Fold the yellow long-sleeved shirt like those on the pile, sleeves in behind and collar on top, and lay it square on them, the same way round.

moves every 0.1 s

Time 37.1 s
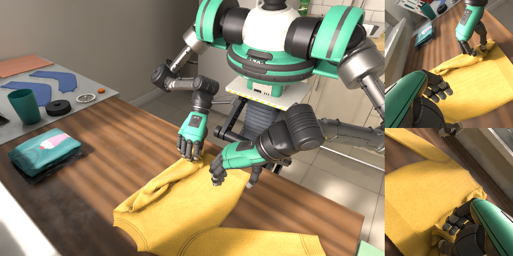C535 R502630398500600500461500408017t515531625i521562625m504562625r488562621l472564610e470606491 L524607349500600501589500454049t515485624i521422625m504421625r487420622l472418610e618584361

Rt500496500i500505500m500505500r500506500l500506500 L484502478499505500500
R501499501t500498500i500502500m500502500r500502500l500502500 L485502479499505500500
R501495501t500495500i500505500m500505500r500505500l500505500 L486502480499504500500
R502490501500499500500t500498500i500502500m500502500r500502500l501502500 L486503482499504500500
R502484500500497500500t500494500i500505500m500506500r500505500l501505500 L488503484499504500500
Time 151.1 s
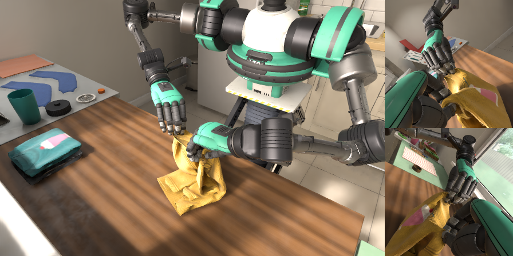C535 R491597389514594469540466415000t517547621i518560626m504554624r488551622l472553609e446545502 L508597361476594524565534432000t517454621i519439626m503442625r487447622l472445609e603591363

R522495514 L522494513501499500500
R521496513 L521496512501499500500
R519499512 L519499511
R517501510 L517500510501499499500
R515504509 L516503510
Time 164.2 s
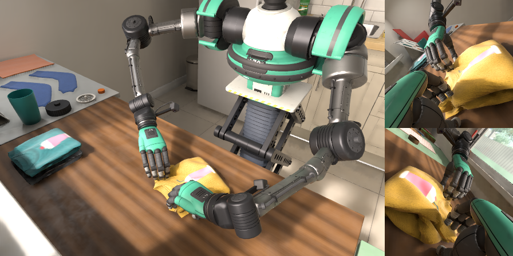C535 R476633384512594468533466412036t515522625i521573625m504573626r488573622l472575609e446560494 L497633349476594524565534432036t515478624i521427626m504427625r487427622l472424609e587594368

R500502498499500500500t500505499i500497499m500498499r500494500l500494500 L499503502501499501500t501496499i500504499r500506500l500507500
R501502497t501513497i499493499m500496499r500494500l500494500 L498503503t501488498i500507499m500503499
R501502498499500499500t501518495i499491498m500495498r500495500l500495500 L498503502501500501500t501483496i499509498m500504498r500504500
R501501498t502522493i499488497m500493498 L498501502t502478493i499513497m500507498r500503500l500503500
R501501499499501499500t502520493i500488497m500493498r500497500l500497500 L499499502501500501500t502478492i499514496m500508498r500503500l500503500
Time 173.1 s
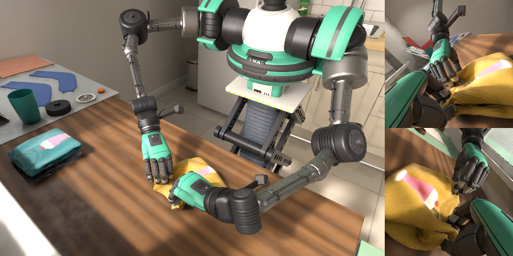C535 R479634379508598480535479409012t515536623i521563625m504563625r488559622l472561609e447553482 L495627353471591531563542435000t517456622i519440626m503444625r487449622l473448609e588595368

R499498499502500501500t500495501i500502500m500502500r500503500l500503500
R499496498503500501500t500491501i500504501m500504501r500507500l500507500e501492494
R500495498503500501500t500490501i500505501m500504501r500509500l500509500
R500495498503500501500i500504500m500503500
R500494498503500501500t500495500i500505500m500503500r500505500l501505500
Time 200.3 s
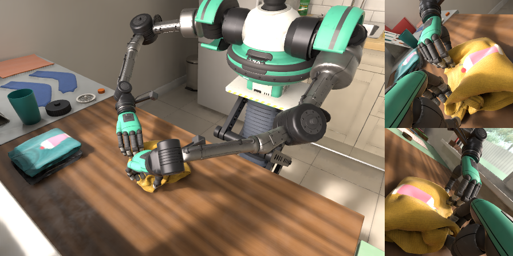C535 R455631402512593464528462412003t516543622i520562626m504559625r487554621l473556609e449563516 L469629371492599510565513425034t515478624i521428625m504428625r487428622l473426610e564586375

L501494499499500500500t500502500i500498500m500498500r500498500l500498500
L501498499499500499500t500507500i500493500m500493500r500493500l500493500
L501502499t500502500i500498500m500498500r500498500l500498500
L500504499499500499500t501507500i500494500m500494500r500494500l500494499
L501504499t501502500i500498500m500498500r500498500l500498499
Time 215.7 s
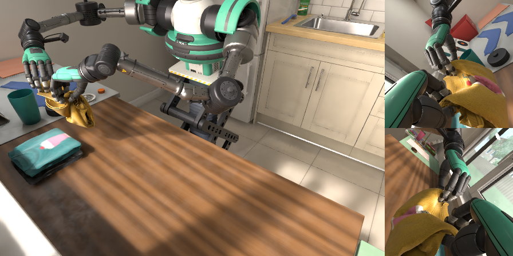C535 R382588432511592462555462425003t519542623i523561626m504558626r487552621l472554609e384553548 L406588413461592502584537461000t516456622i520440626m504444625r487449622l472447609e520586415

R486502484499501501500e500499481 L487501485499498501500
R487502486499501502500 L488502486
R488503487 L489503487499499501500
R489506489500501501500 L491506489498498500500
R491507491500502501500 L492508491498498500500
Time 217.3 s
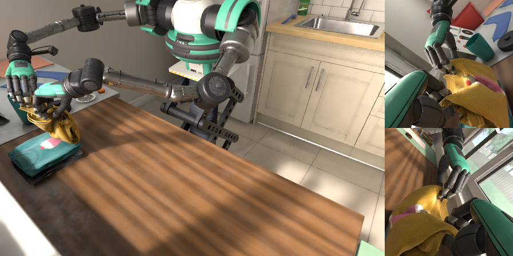C535 R372595421505592460553464423003t518542623i523561626m504559626r487552622l472554609e385556535 L397595403460592497586536463000t515456622i520440626m504444625r487449622l472447609e512584417

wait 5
R500503499 L499503499499500500500
R499507497 L498506498
R497510496499500501500 L497508496499499501500
R496510496499501502500 L496509495499499501500
R495510494 L495510494499499500500
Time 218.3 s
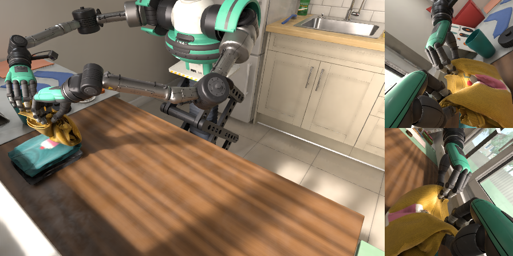C535 R371599420503591459553464424003t518542623i523561626m504559626r487552622l472554609e385558533 L396599401460591495586536463000t515456622i520440626m504444625r487449622l472447609e511585418

R493511492499502502500 L493510492498498500500
R491512489499503502500e502502488 L491511489497497500500
R490512488499503502500 L490512487497496500500
R490512488499504503500 L489512487497496501500
R491513489500504503500 L490512488497496500500
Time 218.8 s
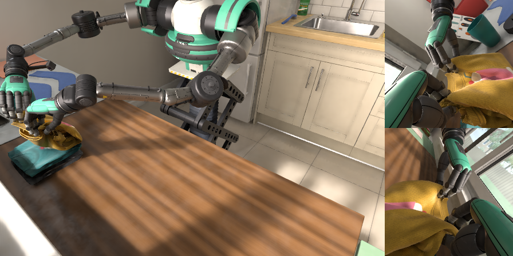C535 R366606414498591458551465421003t518542623i523561626m504559626r487552622l472554609e387561526 L391605394460591489588534467000t515456622i520440626m504443625r487449622l472447609e506584420

R492513490500504503500 L491514490498497500500
R493514491500503503500 L492515491497497500500
R494516492500503503500 L493515491497497500500
R494516492500503503500 L493515491497496499500
R494516492500503503500t501526487 L493516493497496499500
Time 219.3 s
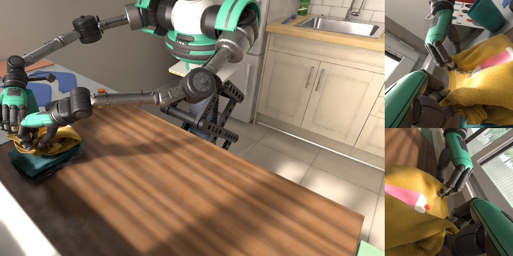C535 R362614409491591459548468418003t518542623i523561626m504559626r487552622l472554609e389564520 L386613389462591482590532470000t515456622i520440626m504443625r487449622l472447609e501582423

R495516494500503503500 L495516494497497499500
R497510497 L497510497
R500502499500501501500 L499503499
Rm500489495
hold
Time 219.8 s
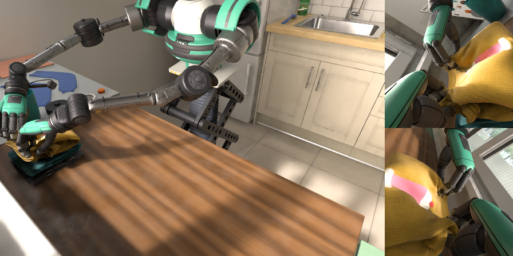C535 R360618407487590459546469417003t518542623i523561626m504559626r487552622l472554609e391566518 L384618387463591479591531472000t515456622i520440626m504443626r487449622l472447609e498581425

R500500500
hold
Rr500499500
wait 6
R499503500501500501500 L500503499
R499506499 L499506497499500498500
R499508499502499501500 L498507497
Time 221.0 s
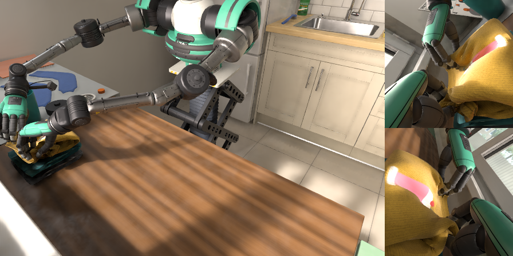C535 R360620407487591460547470417003t518542623i523561626m504559626r487552622l472554609e391567517 L384620387465591479591529472000t515456622i520440626m504443626r487449622l472447609e497581426

R499508500502499501500 L498507497499501498500
R499508500502499501500 L499508497499501498500
R499510500503499501500 L499508497499501497500
Rl500499500
R499509500
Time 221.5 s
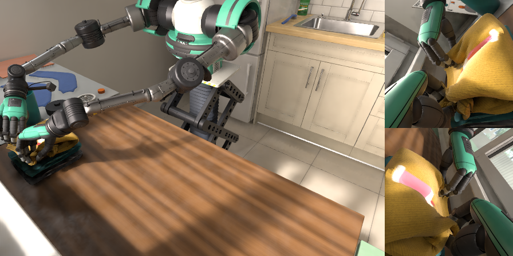C535 R360621406486591462548473417003t518542623i523561626m503558626r487552622l472553609e393567513 L384622386467592478592526470000t515456622i520440626m504443626r487449622l472447609e492577428

R499509500
hold
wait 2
R498509501503500502500 L500504497500500498500
R498509502504500502500t500518492i497484494m501492496r500501500l500502500 L501504497499500496500t502484493i500516494m501506497r500498500l500498500e498492498
R497509502505499503500t498502498i498494497m501499498r500507500l500506500 L502504497498500496500t501500500i501506498m500499499r500493500l500494500e499492497
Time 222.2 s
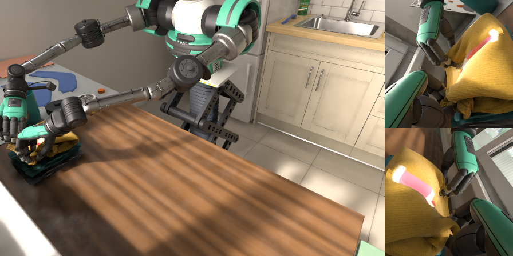C535 R360621407485592464549475416003t517542623i522562626m504558626r487553622l472554609e393567513 L384622386469592477592523469000t516456622i520440626m504443626r487447622l472446609e492575428

R496508503505499503500t497494501i499497499m500500499l499507500 L503505496499500496500t500508502i501502499m500498500r500493500e498493499
R496508503505499503500t498486501i500503499m500506499r501508499l500508500 L503505496499501495500t499516502i501496499m500493499r500493499l500491500e496492502
R496508503504499503500t498489502i499498499m500503500r500505500l500506500 L503505497499501495500t499512502i500502499m500498500r500497500l500495500e496494501
R495507504504500502500t499487501i499502499m500508500r500508500l500508500 L504505497499500495500t499514501i500499498m500494500r500493500l501493500e499496500
R495506504504500502500t500496500i500499499m500503500r500505501l500505500 L504505496499500496500t500511501i500501498m500498500r500495500l500495500e500496499
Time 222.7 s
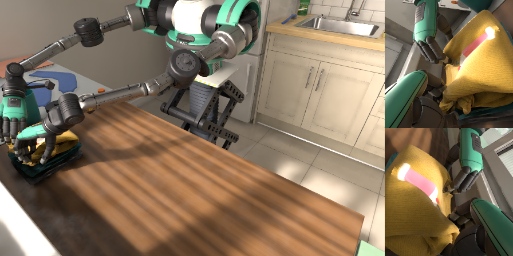C535 R359622408482594469551482416026t514526625i521570626m504566625r487565621l472566609e393565512 L386622385475594476593517468023t514471624i521432626m504436625r487437621l473435610e490571428

R495506504504499502500t500494500i500503499m500507500r500509500l500509500 L505505496499501496500t501514500i500496498m500493500r500491500l500492500e500496499
R495506504504499502500t501498500i500498499m500502500r500503500l500504500 L505504496499501496500t501503500i500501499m500497500r500496500l500496500e501496499
R495506505504500503500t500494500i500501499m500507500r500507500l500507500 L505504496499500496500t500504500i500497499m500493500r500492500l500492500e501498498
R495506505504500503500t500497500i500498499m500503500r500503500l500503500 L505504496499500496500t500501500m500495500e501498499
R495506505504500502500t500493500i500502499m500508500r500508500l501508500 L505504496499500496500t500507500i499495499m500490500r500490500l500490500e501497499
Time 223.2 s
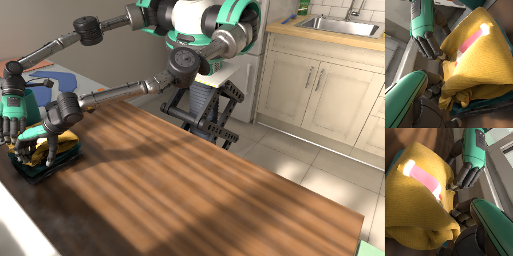C535 R357622410480594473552488416041t515521624i521580625m504573626r487573622l472575609e393564512 L388622384479594475593511466041t515480624i521421625m504427625r487426621l472424610e490569427

R495506504504500502500t500492500i500502500m500508500r500508500l501507500 L505504496499500497500t500507500i499496500m500492500r500492500l500492500e501497499
Rl500507500 L503504497499500498500i499498500m500494500e501498500
Rl500503500 Le500499500
Ri500495500 Li500502500
Li500503501
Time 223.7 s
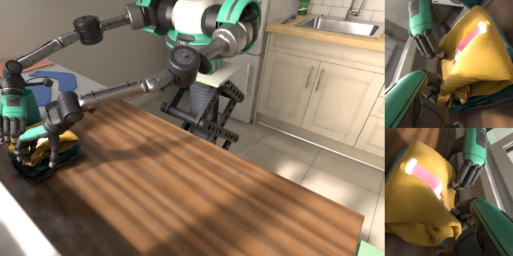C535 R357622411479594475553489416054t515514624i521584625m504581626r487580622l473583609e393563511 L389622383481594474593510466053t515486624i521416624m504420625r487419621l472417610e491568426

R497504501i501494501 L500502498i500504501
R498498501i501493501 L501496499i500505501
R498491501i501492501 L501490499
R499486501i500492500e496488504 L501486500i500505500
R500482501500501500500e496487505 L501483502500499501500
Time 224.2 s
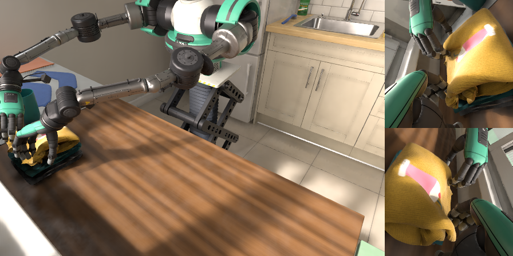C535 R356618411478595476552491415051t515513624i522577626m504581626r487580622l473583609e392560513 L389618383481595474594509466051t515487624i521421625m504420625r487419621l472417610e493568423

R501481502499501499500i499499500e496490506 L502483503i500499500
R502483502499501499500i500503500 L502484503501499501500
R501485503i500504500 L503486502
R500485503499501500500 L505486501501499501500
R499485505499502500500 L509486499501498501500
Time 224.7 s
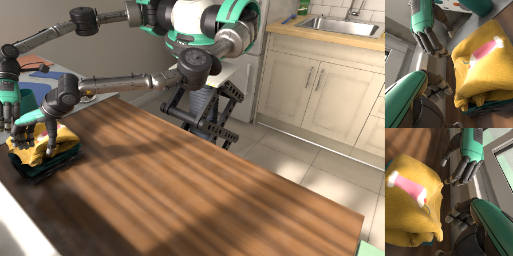C535 R356609413478594475550489414052t515513624i521580626m504581626r487580622l473583609e389555517 L391609384480594474594511469052t515487624i521420625m504420625r487419621l472417610e499567419

R499486507499502499500 L512487499500498501500
R498485509499502499500 L515487499500498501500
R498486510499502499500 L517488498501497501500
R497488512499503499500 L519488497501497501500
R497489511499503499500 L519490498501498501500
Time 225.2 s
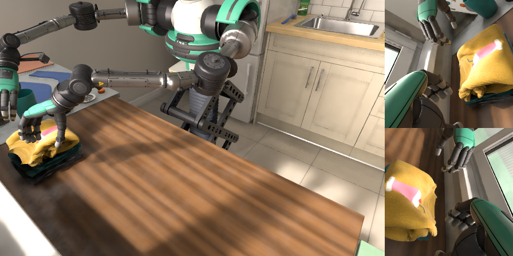C535 R355602418479594474546486412052t515513624i521580626m504581626r487580622l473583609e387552525 L400602382479594473595513473052t515487624i521420625m504420625r487419621l472417610e510567411

R498493507 L512494499
L504498499
L500500500
R499500500
hold
hold
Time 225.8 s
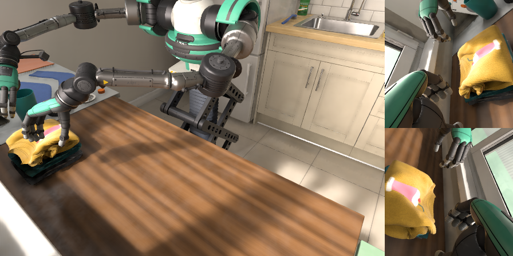C535 R355600419479594474545486412052t515513624i521580626m504581626r487580622l473583609e386551527 L402601382479594474596514474052t515487624i521420625m504420625r487419621l472417610e514567410

R501499500
hold
R500499501
hold
hold
hold
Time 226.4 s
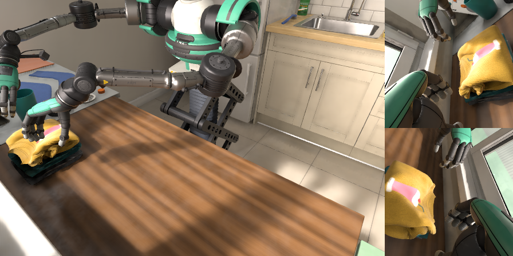C535 R355600419479594474545486412052t515513624i521580626m504581626r487580622l473583609e386551527 L402601382479594474596514474052t515487624i521420625m504420625r487419621l472417610e514567410

R500500500497505496500t500495500i500505500m500504500r500505500l500505500
R500500501493510492500t500497500i500503500m500502500r500503500l500503500e497501513
R500501503492511490500t500493500i500507500m500507500r500507500l501504500
R500501503491511490500t500498500i500502500m500502500r500502500l500501500
R501503502491511491500t501493500i500506500m500507500r500507500l500503499
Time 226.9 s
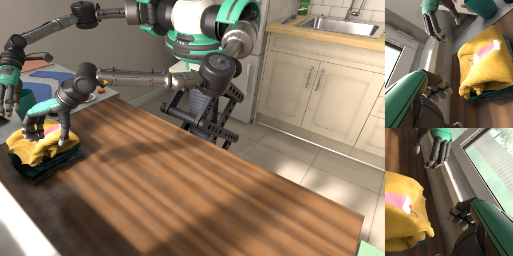C535 R355601420488593465525469408064t514508624i521586626m504586626r487587622l473588609e385553533 L402601382479594474596514474052t515487624i521420625m504420625r487419621l472417610e514567410

R501503502491510492500t501497500i500502500m500502500r500502500l500503499
R501503502491509493500t500493500i500507500m500507500r500507500l500506498
R501504502492508494500t500497500i500503500m500503500r500503500
R501505501494506496500t500493500i500507500m500507500r500507500l500507497
R501505500495505497500t500497500i500503500m500503500r500503500l500503499
